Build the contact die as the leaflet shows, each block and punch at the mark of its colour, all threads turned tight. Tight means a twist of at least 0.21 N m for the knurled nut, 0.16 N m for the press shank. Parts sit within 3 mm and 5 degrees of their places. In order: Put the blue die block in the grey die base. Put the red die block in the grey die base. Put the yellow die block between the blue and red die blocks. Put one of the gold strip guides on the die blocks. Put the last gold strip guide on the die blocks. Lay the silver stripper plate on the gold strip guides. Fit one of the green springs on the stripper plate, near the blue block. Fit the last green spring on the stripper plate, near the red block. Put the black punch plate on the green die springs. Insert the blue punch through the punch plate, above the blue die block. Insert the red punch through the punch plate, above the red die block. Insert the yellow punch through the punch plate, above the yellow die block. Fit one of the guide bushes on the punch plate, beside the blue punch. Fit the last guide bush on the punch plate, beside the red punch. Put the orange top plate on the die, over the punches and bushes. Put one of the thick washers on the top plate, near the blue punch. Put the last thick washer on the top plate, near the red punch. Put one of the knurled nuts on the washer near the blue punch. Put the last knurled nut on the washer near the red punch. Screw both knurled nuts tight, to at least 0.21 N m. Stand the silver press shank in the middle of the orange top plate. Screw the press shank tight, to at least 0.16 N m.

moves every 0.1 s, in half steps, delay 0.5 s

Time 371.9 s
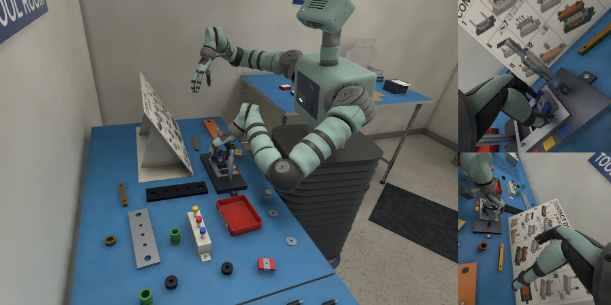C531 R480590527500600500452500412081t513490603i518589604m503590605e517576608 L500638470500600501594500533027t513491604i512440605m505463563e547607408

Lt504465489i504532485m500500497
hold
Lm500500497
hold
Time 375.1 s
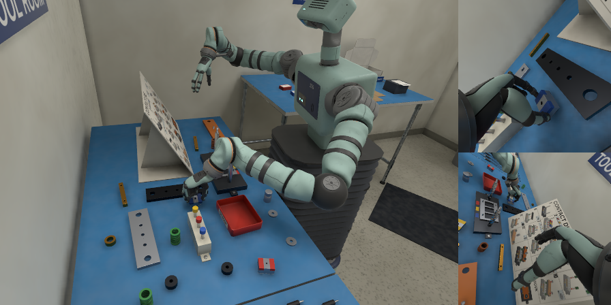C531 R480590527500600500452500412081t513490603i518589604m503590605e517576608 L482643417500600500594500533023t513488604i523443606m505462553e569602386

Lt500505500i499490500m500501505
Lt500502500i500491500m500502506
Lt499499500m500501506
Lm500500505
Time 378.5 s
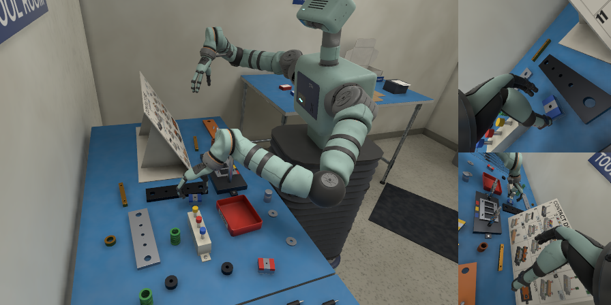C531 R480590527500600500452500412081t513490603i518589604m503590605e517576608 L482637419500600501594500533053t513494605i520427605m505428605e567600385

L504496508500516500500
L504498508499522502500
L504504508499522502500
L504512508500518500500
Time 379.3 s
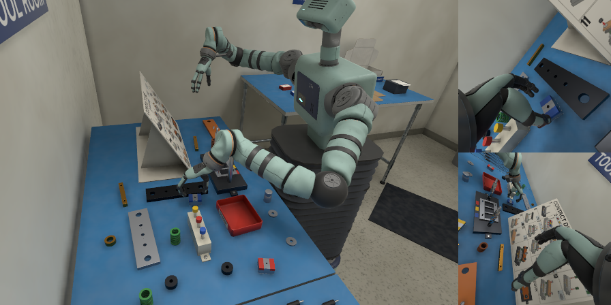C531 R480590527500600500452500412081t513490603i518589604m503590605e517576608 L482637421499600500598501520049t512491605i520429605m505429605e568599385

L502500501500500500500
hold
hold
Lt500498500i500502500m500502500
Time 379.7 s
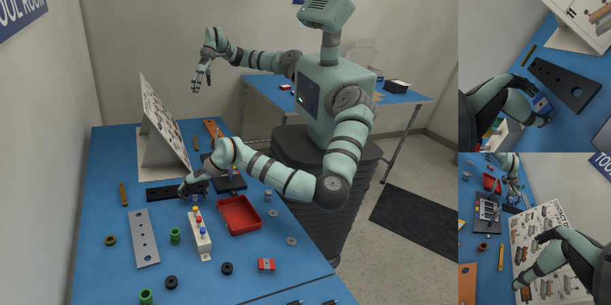C531 R480590527500600500452500412081t513490603i518589604m503590605e517576608 L482643421500600500599500514049t512491605i520429605m505429605e570601385

L502498501t500495500i500505500m500505500
hold
Lt500495500i500505500m500505500
Lt500496500i500505500m500505500
Lt500501500i500505500m500505500
Li500505500m500505500
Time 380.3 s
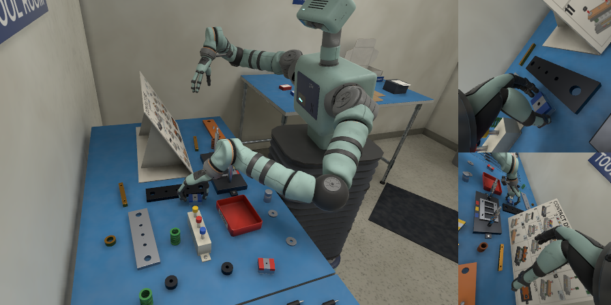C531 R480590527500600500452500412081t513490603i518589604m503590605e517576608 L482644421500600500599500514048t513491605i520430605m505430605e570602385

Lt500496499i500502499m500502499
Lt501484497i499506499m500505498
Lt502473494i499510498m500509497
Lt503471492i499512497m500512496
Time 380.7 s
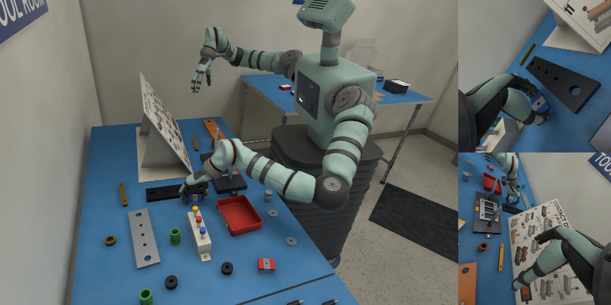C531 R480590527500600500452500412081t513490603i518589604m503590605e517576608 L482644421500600500599500514038t513487605i520436606m505436605e570602385

Li499514497m499513496
Lm499514496
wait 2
L502482501
L503466503
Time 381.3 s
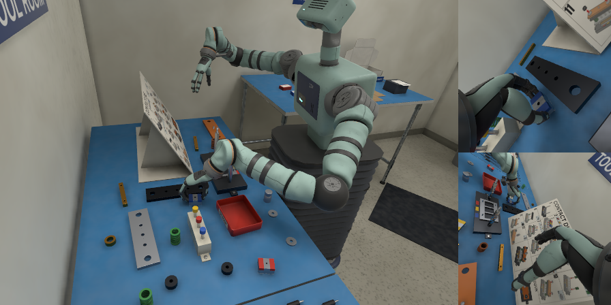C531 R480590527500600500452500412081t513490603i518589604m503590605e517576608 L482644421500600500599500514034t513485604i520438605m506438605e570602385

L508444515500498500500
L514428534500496500500
L524438565500494500500
L536458594500490500500
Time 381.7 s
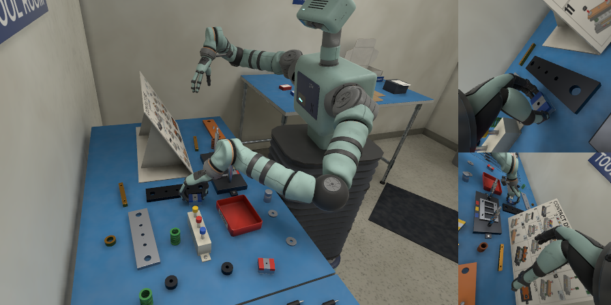C531 R480590527500600500452500412081t513490603i518589604m503590605e517576608 L482644421500600500599500514034t513485604i520438605m505438605e570602385

L542478613500486500500
L545490623501486498500
L546494625501486498500
L544494620500488500500
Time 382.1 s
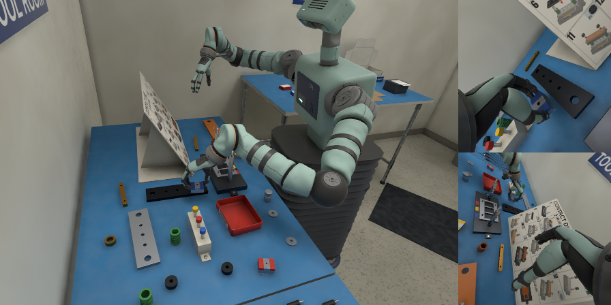C531 R480590526500600500452500412081t513490603i518589604m503590605e517576608 L484632427499600500599501516034t513485604i520438605m505438605e567598384

L537494601500490500500
L529496575500492500500
L519504544500494500500
L511510518
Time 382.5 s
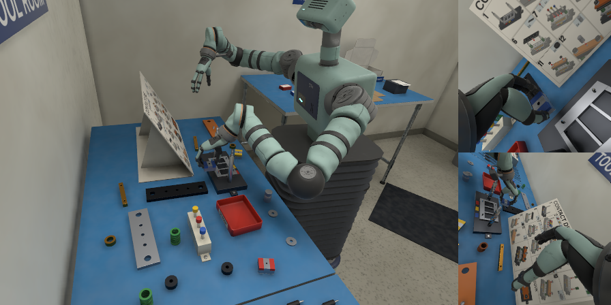C531 R480590527500600500452500412081t513490603i518589604m503590605e517576608 L493629451500600500597500526034t513485604i520438605m505438605e556600392

L505508504
L503502499503500499500
hold
hold
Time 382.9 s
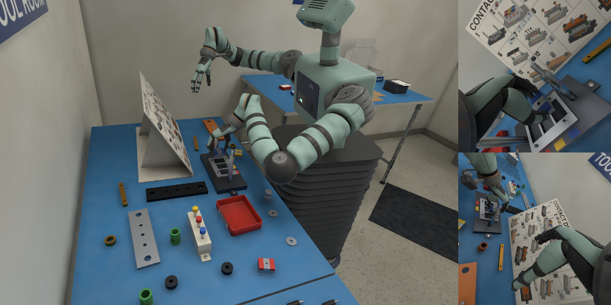C531 R480590527500600500452500412081t513490603i518589604m503590605e517576608 L500629471499600500595501533034t513485604i520438605m505438605e543601407

Lt501473492i498515496
hold
hold
hold
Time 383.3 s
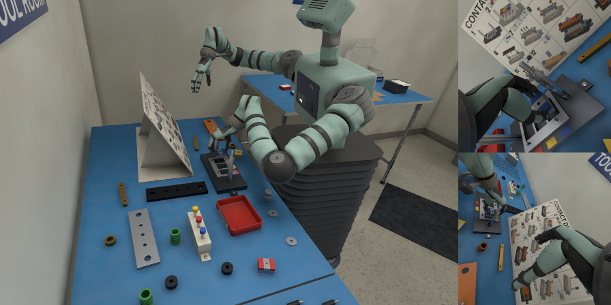C531 R480590527500600500452500412081t513490603i518589604m503590605e517576608 L501631472500600500594500533034t513485604i520438605m505438605e542602409

hold
L503494499
hold
hold
L503496499
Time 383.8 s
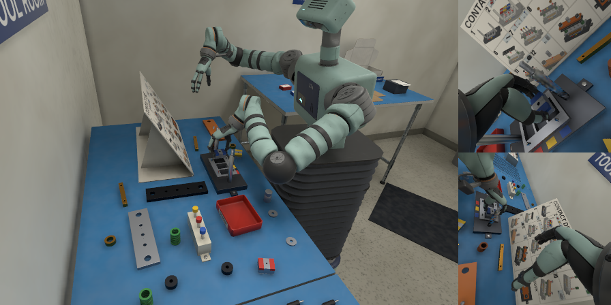C531 R480590527500600500452500412081t513490603i518589604m503590605e517576608 L501631472500600500594500533034t512485604i520438605m505438605e543602409

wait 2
L503496499499500502500
L503500497
L505506497
L504512499
L502516501502500501500
L503516499
L503508499
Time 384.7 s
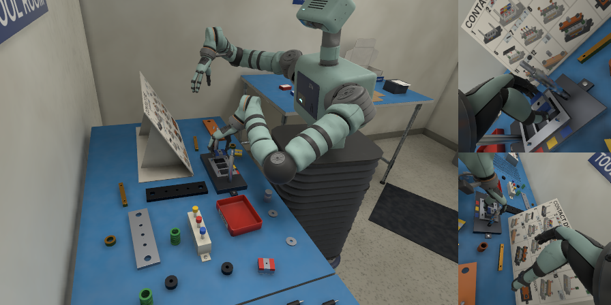C531 R480590527500600500452500412081t513490603i518589604m503590605e517576608 L501631472500600500594500533034t512485604i520438605m505438605e543602409

L503502499t501486498i499507499m500507498
Lt500499500i500500501m500500501
L504494501t500501500i500499500m500499500
Lt500501500i500498500m500498500
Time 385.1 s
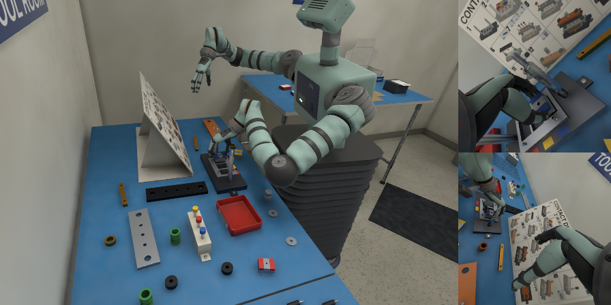C531 R480590527500600500452500412081t513490603i518589604m503590605e517576608 L501635472499600501594500533034t512485604i520438605m505438605e544605409

Lt501501499i500498499m500498499
L503496499t501502500i500497500m500497500
Lt501505500i500494500m500495500
Lt500504500i500495500
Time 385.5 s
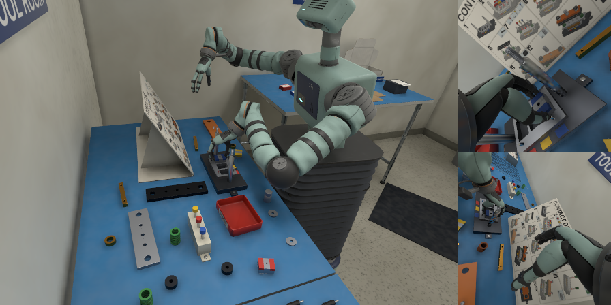C531 R480590527500600500452500412081t513490603i518589604m503590605e517576608 L501636472499600501594500533036t512487605i520438606m505437606e545606409

Lt500502500i500496500
R506498496500498500500t500504501i500496501m500496500 L503492499t500502500i500497500m500497500
R517504487500496500500t500510501i500490501m500490500 L504480495
R537516470500490500500t500511501i500488501m500488500 L506460481499502502500t500501500i500499500
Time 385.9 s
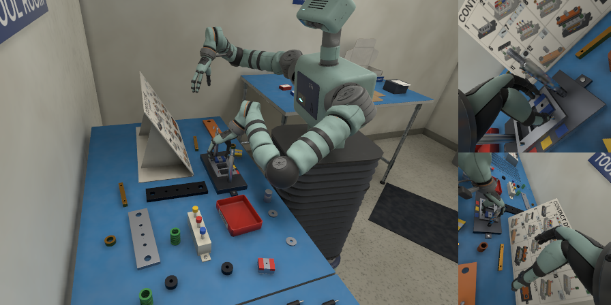C531 R480590527500600500452500412081t513490603i518589604m503590605e517576608 L501636472499600501594500533040t512488604i520435605m505434606e545606409

R564540448500482500500t500513500i500488500m500488500 L515432455500504500500
R583566429500476500500t500505500i500499500m500499500 L523410425500508500500e526444431
R595590418500472500500t500516500i500490500m500494500 L531398396500510500500e554436409
R600602416500470500500t500503500i500497500m500496500 L537394378500510500500e582434401
